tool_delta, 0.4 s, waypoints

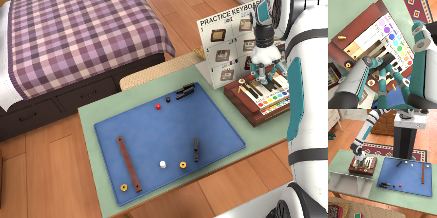R 304 720 696, 16 96 -23, -92 5 -40, 10, tips 0 -12 147, 97 -32 140, 7 10 147, -8 11 146, -97 -32 141. Base. Camera 826, -10 77 63, 99 13 0

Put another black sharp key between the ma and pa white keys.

R498500509501503499490t500506497m499495498r501496498l500500500
